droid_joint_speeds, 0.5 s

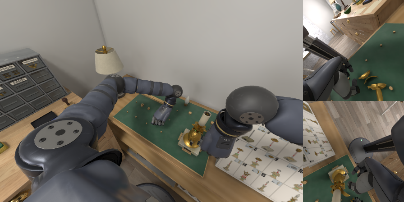R joints 94 18 -81 121 96 -97 -107, 382 -1 245, 55 30 -78, -67 -39 -63, 12, tips 15 28 125, 15 66 126, 7 44 74, -10 40 66, -21 39 59. L joints 72 42 -91 88 101 -105 -140, 432 254 48, 0 0 -100, 99 -12 0, 12, tips 17 -28 106, 18 -66 108, 7 -43 74, -10 -40 66, -21 -39 59. Torso joints 658. Base. Camera 113 51 612, 55 44 -71, 63 -78 0

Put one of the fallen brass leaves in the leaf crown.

[0.00, 0.00, 0.00, 0.00, 0.00, 0.00, 0.00, 0.87, 0.000, 0.000, 0.000, 0.000, 0.000, 0.000, 0.000, 0.000, 0.000, 0.000, 0.000, 0.000, 0.000, 0.000, 0.000, -0.09, -0.10, -0.05, -0.13, -0.14, 0.06, -0.19, 0.94, 0.000, -0.004, -0.001, 0.000, 0.006, -0.001, 0.000, 0.000, -0.002, 0.000, 0.000, -0.002, -0.002, 0.000, -0.004, 0.000, 0.000, 0.000, 0.000]
